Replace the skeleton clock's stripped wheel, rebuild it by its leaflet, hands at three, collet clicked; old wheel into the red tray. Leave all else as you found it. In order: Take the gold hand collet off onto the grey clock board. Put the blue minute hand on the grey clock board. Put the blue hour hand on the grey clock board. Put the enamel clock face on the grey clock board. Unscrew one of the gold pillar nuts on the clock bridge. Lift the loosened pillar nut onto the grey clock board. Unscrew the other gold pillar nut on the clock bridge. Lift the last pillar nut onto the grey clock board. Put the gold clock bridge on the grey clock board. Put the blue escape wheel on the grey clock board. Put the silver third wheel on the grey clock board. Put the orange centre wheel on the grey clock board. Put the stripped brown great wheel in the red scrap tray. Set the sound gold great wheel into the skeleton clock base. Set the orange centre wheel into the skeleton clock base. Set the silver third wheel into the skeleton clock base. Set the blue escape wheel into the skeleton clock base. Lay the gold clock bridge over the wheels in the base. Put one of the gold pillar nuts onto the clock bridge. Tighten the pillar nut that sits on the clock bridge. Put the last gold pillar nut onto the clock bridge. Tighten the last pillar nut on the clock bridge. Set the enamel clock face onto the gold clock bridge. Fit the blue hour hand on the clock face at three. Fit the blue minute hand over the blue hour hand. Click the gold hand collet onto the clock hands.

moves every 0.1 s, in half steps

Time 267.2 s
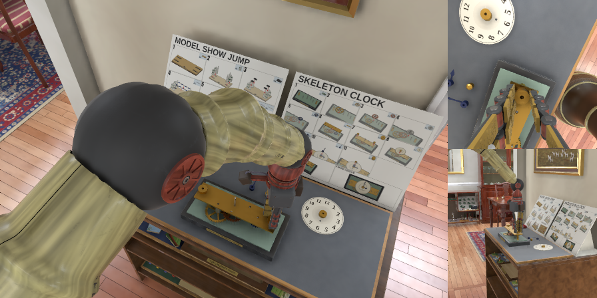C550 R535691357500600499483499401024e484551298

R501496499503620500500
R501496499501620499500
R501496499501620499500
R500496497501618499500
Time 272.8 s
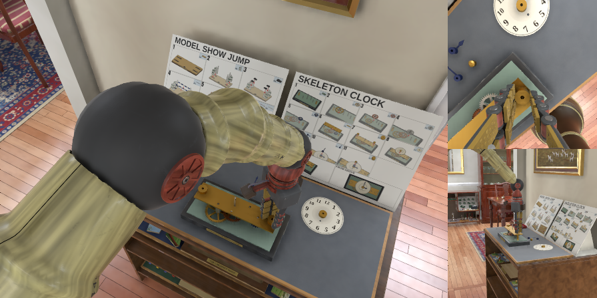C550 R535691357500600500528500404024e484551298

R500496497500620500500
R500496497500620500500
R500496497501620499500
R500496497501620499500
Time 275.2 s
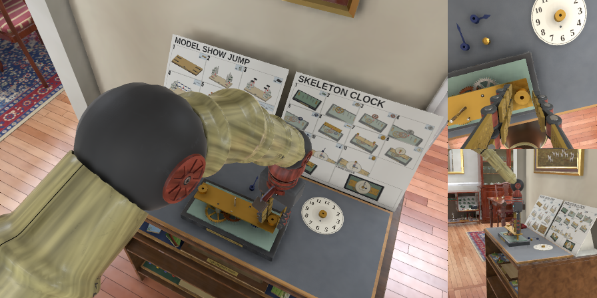C550 R535691357500600500585500447034e484551298

R499496499500382500500
R499496499500380500500
R499496499499380499500
R499498499499380499500
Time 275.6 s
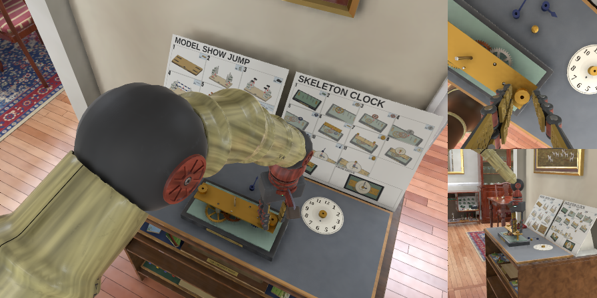C550 R535691357500600500598500522034e484551298

R499498499500380500500
R499496499500380500500
R499496499501380499485
R497496497501380499500
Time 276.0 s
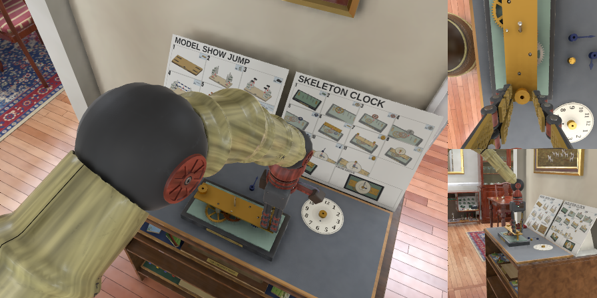C550 R535691357500600500533500594034e484551298

R497496497499382499500
R499496499499382499500
R499496499500388500500
R500498497500430500500
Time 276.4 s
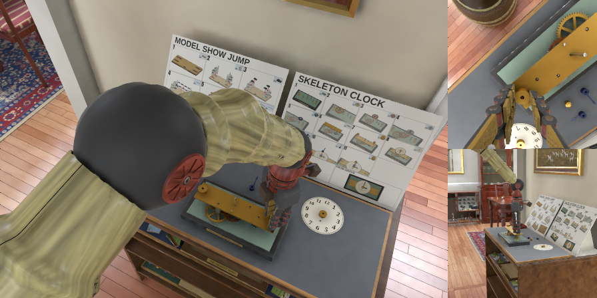C550 R535691357500600500458500591024e484551298

R500498497500474500500
hold
R500498497500502500493
R500498497500502500504
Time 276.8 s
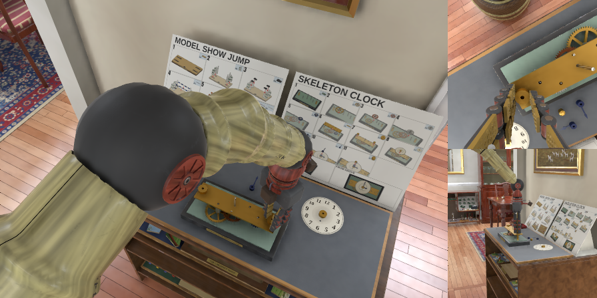C550 R535691357500600500440500580024e484551298

R500498497500508500500
R500498497500550500500
R500498497500596500500
R500498497500616500500
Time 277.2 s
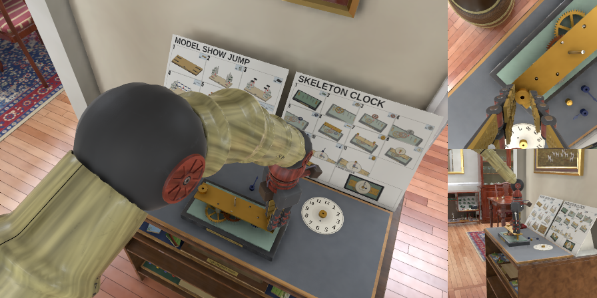C550 R535691357500600500472500596024e484551298

R500498497500620500500
R499496499501620501500
R500496497501620501500
R500496497500620500500
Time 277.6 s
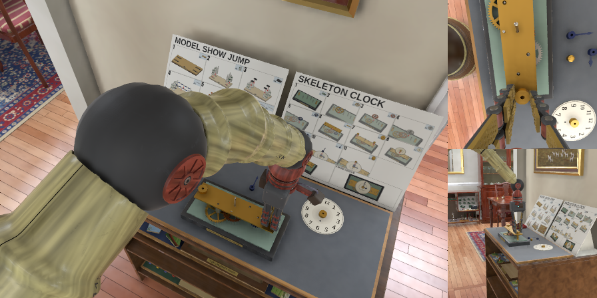C550 R535691357500600500548500588024e484551298

R500496497500620500500
R499496499501620499500
R500496497503620500500
R500496497501620501500
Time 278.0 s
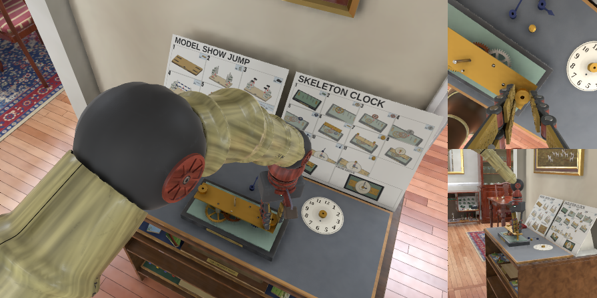C550 R535691357500600500599500517024e484551297

R500496497501620501500
R500496497500620500500
R500496497500620500500
R500496497501620501500
